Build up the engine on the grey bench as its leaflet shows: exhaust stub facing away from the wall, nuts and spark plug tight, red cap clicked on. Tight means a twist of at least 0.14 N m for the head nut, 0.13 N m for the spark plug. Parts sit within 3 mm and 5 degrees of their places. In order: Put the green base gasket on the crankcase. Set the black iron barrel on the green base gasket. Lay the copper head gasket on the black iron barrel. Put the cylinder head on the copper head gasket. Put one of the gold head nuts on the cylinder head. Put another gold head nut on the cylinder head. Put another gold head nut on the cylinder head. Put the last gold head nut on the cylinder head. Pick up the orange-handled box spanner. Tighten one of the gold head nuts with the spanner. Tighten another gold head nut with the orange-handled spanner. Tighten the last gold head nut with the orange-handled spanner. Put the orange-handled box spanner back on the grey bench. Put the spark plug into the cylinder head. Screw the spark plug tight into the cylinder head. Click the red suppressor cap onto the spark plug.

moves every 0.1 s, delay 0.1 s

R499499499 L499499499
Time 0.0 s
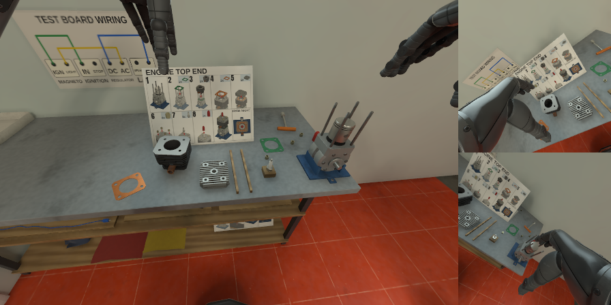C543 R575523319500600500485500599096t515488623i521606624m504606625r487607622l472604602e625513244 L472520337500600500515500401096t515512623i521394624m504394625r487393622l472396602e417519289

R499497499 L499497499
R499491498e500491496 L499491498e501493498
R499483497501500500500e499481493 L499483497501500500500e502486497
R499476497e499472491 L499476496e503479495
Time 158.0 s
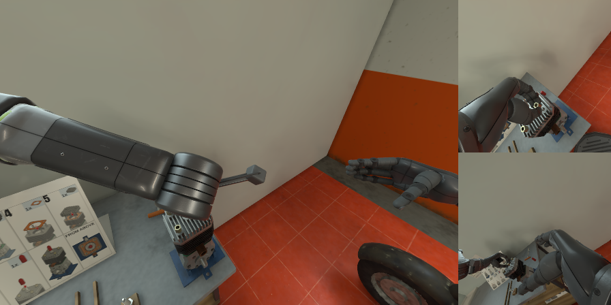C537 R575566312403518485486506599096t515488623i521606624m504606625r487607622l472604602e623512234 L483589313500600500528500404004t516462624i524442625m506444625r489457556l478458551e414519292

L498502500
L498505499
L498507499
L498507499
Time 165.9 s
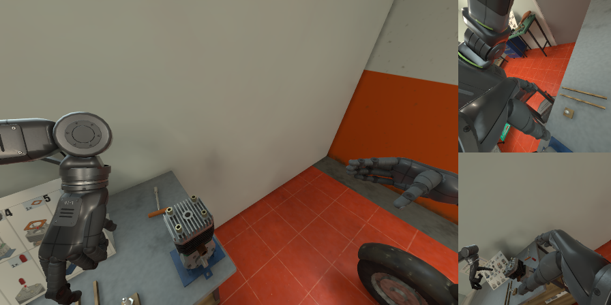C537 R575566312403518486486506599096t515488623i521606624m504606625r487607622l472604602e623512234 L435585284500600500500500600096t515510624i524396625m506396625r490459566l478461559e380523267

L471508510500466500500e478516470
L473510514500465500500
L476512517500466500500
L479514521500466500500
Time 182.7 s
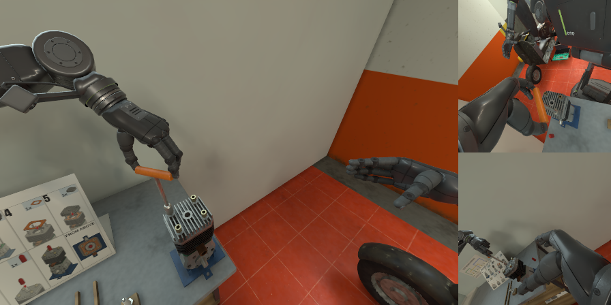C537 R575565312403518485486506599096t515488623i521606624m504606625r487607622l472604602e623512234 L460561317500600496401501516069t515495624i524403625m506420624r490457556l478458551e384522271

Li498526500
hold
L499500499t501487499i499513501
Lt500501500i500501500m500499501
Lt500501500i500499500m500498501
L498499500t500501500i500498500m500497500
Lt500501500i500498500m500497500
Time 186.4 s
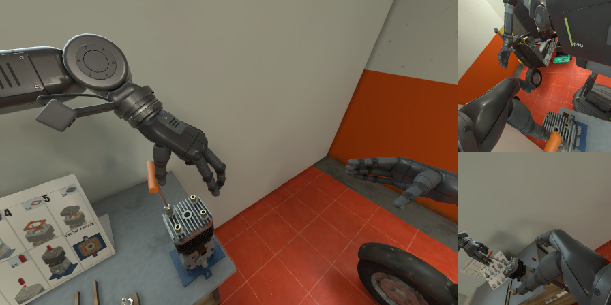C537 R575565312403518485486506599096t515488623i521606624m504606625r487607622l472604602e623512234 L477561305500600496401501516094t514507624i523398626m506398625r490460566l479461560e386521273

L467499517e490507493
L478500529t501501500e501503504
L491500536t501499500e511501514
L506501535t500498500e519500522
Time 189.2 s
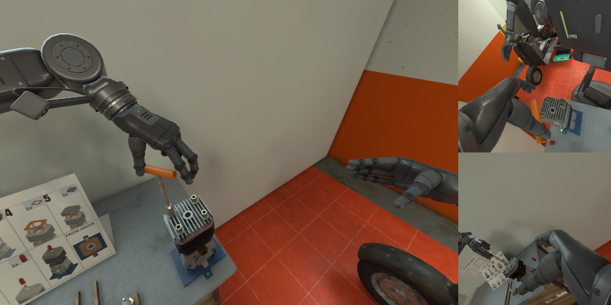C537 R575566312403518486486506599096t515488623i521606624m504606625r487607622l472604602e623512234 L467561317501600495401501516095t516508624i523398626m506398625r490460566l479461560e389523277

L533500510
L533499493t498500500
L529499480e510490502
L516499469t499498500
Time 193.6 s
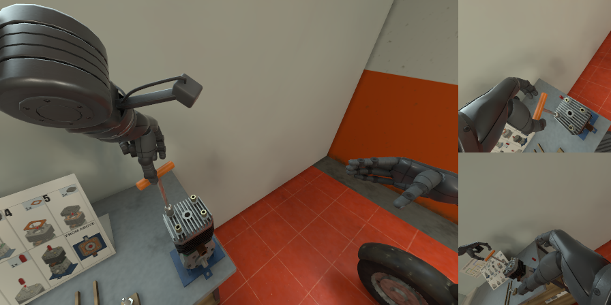C537 R575565312403518485486506599096t515488623i521606624m504606625r487607622l472604602e623512234 L463556314500600501521501402055t515488624i524418625m506418625r490460566l478461560e405485245

L490509502499503500500e482514511
L490515502499503500500e480517515
L494515502500504500500e482519518
L498511502500517500500e470530517
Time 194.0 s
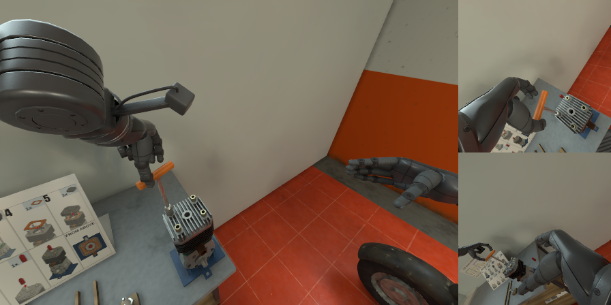C537 R575566312403518486486506599096t515488623i521606624m504606625r487607622l472604602e623512234 L460560315500600500517500402055t515489624i524418625m506418625r490460566l478461560e398491250

L500504502500532500500e460539510
L498501502500541500500e459540503
L498500502500544499500
L499500502499544499500
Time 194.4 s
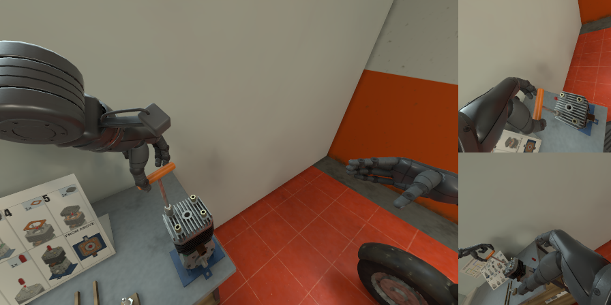C537 R575566312403518486486506599096t515488623i521606624m504606625r487607622l472604602e623512234 L460562315499600500483499402056t515489625i524418625m506418625r490460566l478461560e387502253

L500500502500541499500t499500500
L500499502500527500500
L499499501501512500500
hold
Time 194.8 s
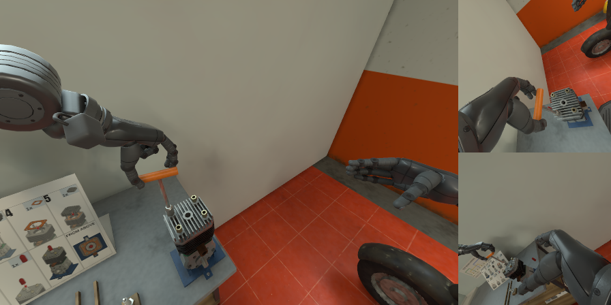C537 R575566312403518486486506599096t515488623i521606624m504606625r487607622l472604602e623512234 L461562316500600499437499423056t516489625i523418625m506418625r490460566l478461560e379515255

Lt498499499
hold
hold
L499500501499516500500t497499500e498508505
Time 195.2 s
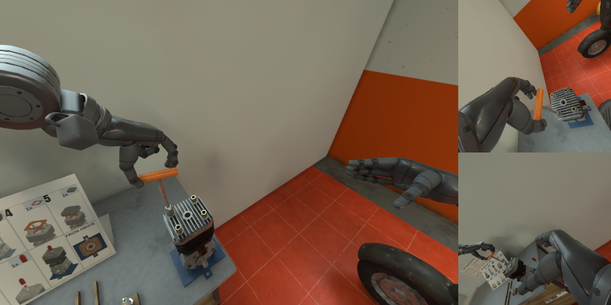C537 R575566312403518485486506599096t515488623i521606624m504606625r487607622l472604602e623512234 L460562316500600500435500424056t516489624i523418625m506418625r490460566l478461560e378515255

L500500501499529500500
L500500501500526499500
L499500500500512499500
Lt497498500
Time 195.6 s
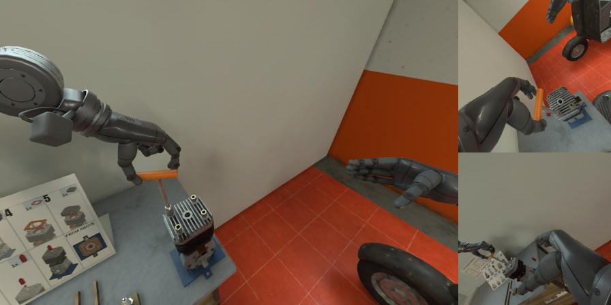C537 R575566312403518486486506599096t515488623i521606624m504606625r487607622l472604602e623512234 L461562316500600500418500443057t516490624i523417625m506418625r490460566l478461560e377519258

hold
hold
Lt496498500
L499500501500503500500i502501501
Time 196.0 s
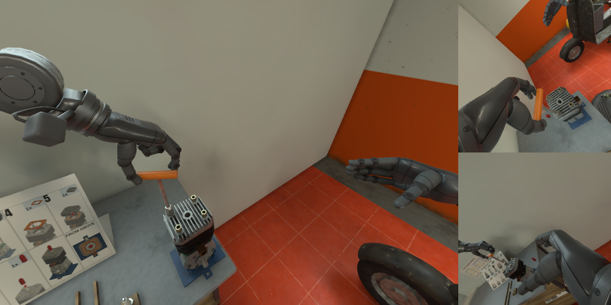C537 R575566312403518485486506599096t515488623i521606624m504606625r487607622l472604602e623512234 L461562316500600500416500445057t516489624i523417625m506418625r490460566l478461560e377520258

L500500501500516500500
L500500501500527500500
L500500501500523500500e503509513
L499500500500511500500
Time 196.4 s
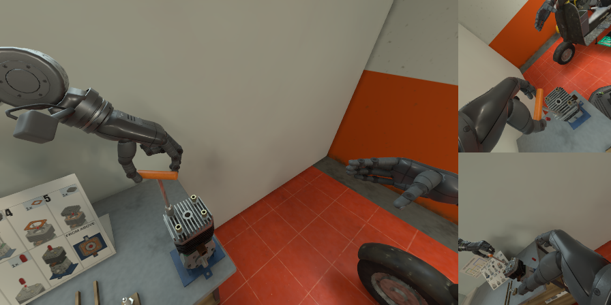C537 R575566312403518486486506599096t515488623i521606624m504606625r487607622l472604602e623512234 L461562316500600500408500460057t515489624i524417626m506418625r490460566l478461560e377523262

Lt496497500i502502499
L499500499t495497500
hold
L500500500500508500500t495497500
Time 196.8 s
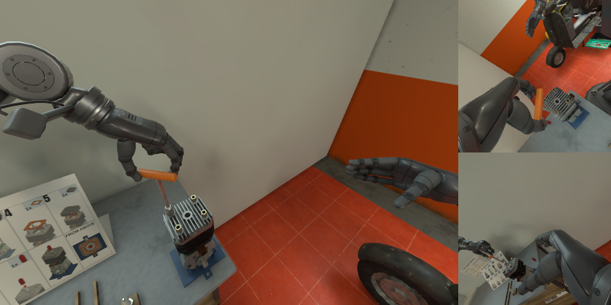C537 R575566312403518485486506599096t515488623i521606624m504606625r487607622l472604602e623512234 L461562316500600500405499469057t516489625i524417625m506418625r490460566l478461560e378523263

L500500500500522500500
L500500500499525499500t495496499
L500500500499517499500t494496499
hold
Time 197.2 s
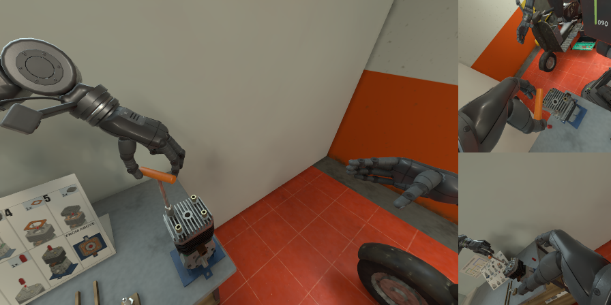C537 R575566312403518486486506599096t515488623i521606624m504606625r487607622l472604602e623512234 L461562316499600500401499488057t516490625i524417625m506418625r490460566l478461560e379526267

hold
Lt492495499
L499500499500504500500i502503500
L499500500500514500500t491495499e506501509
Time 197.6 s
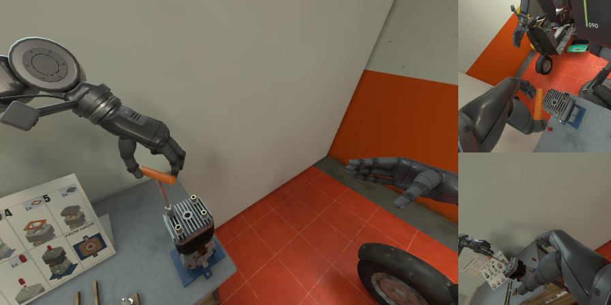C537 R575566312403518485486506599096t515488623i521606624m504606625r487607622l472604602e623512234 L461562316500600499400500492057t517490624i523417625m506418625r490460566l478461560e380526268

L500500500500523500500
L500499499500520499500t491495499
L500500499500511499500t490495499
Lt490494499
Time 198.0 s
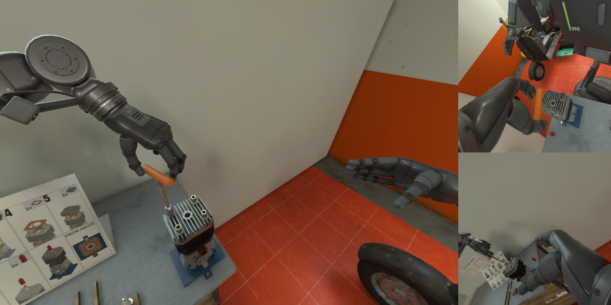C537 R575566312403518486486506599096t515488623i521606624m504606625r487607622l472604602e623512234 L461562316500600500401500512057t517490624i523417625m506418625r490460566l478461560e382527272

hold
Lt489494499i503504500
Lt489493499
L499499500500500500500t489500499i504497500m500494500
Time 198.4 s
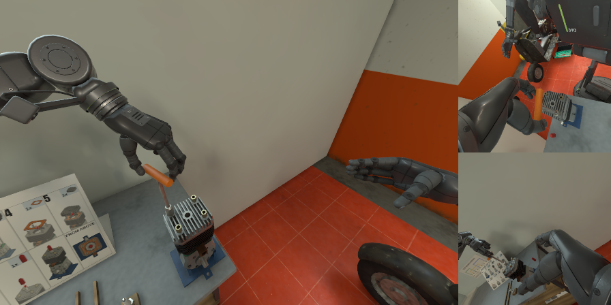C537 R575566312403518485486506599096t515488623i521606624m504606625r487607622l472604602e623512234 L461562316500600500401500514057t516490624i523417625m506418625r490460566l478461560e382528272

L499499500500496500500t488507500i504490501m500488500
L499500500500492500500t488515499i505482500m500484500
L498500500500490500500t490519497i503481499m500484500
L498499501500492500500t495517495i500488498
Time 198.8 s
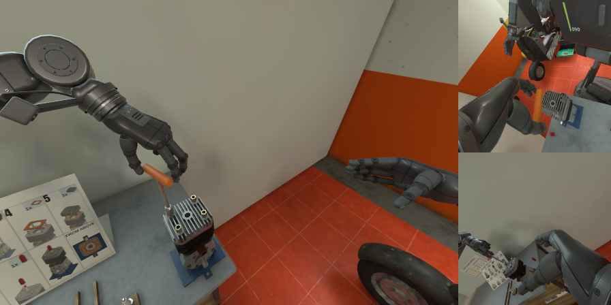C537 R575566312403518485486506599096t515488623i521606624m504606625r487607622l472604602e623512234 L461562316500600499400500508076t510498625i527407626m506407625r490460566l478461560e382527271

L498499501500496500500t504509498i497496499
Lt509502501i496500500
Lt509498503i497501501
Lt506497502
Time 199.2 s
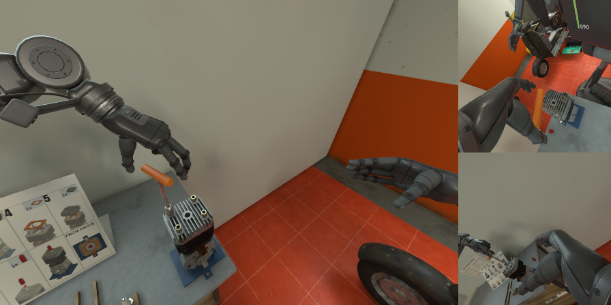C537 R575566312403518485486506599096t515488623i521606624m504606625r487607622l472604602e623512234 L461562316499600500400499501096t511513622i524395625m506397625r490460566l478461560e381527269

L499500499
hold
hold
hold
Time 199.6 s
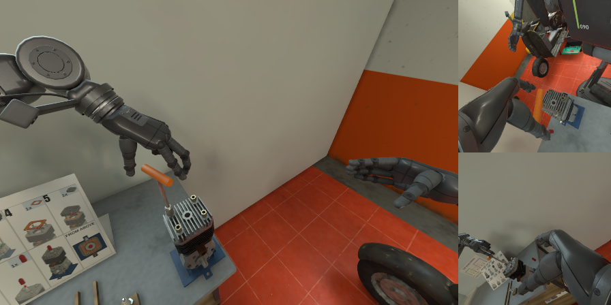C537 R575566312403518485486506599096t515488623i521606624m504606625r487607622l472604602e623512234 L461562316499600500400499501096t515510624i523398626m506397625r490460566l478461560e381527269

L499499501500507499500
L499499501500515499500e507501510
L499499501500524500500
L499498501500530500500
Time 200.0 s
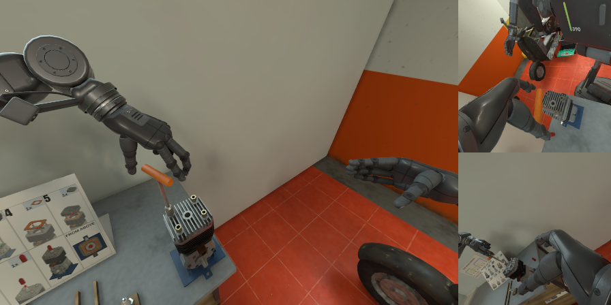C537 R575566312403518486486506599096t515488623i521606624m504606625r487607622l472604602e623512234 L461562316500600500401500513096t515510624i523398626m506397625r490460566l478461560e382528271

L500499501500529500500
L500499500500523499500
L499499500500512500500
hold
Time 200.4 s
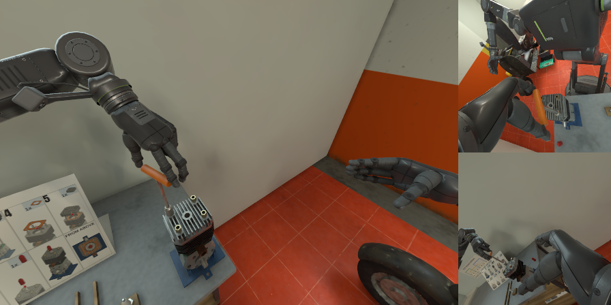C537 R575566312403518485486506599096t515488623i521606624m504606625r487607622l472604602e623512234 L461562316501600500412501547096t515510624i523398626m506397625r490460566l478461560e387530279

hold
L499500499500500500500
Le501496499
hold
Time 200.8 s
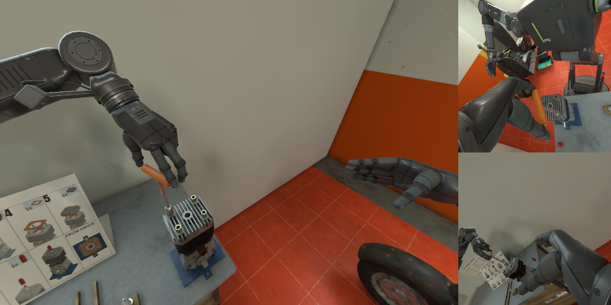C537 R575566312403518485486506599096t515488623i521606624m504606625r487607622l472604602e623512234 L461562316500600500412500548096t515510624i523398626m506397625r490460566l478461560e388530280

L499499500
hold
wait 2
L498499499
L498499499
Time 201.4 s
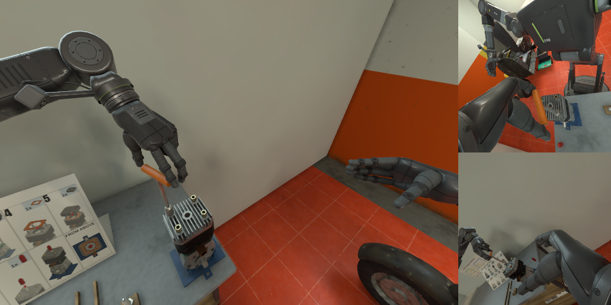C537 R575566312403518485486506599096t515488623i521606624m504606625r487607622l472604602e623512234 L461562316500600500412500548096t515510624i523398626m506397625r490460566l478461560e388529279

hold
hold
Lt500493501i500503500m500505500
L498500500t500487501i500509500m500511500
Lt500488500i500508499m500512500
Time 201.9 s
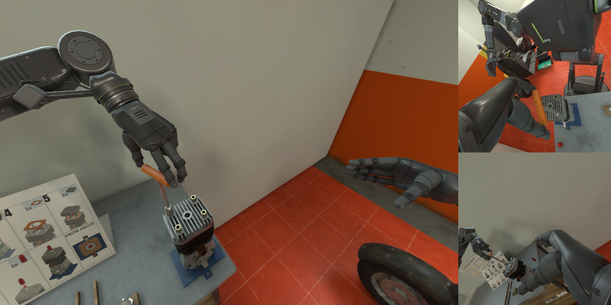C537 R575566312403518485486506599096t515488623i521606624m504606625r487607622l472604602e623512234 L461561316500600500412500548091t515506625i523401627m506399625r490460566l478461560e388529279

Lt500490500m500512500
Lt500498501i500496500m501500500
Lt501489502i500503503m500502500r500500498l501500498
Lt501479501i499510503m500506500r500500497
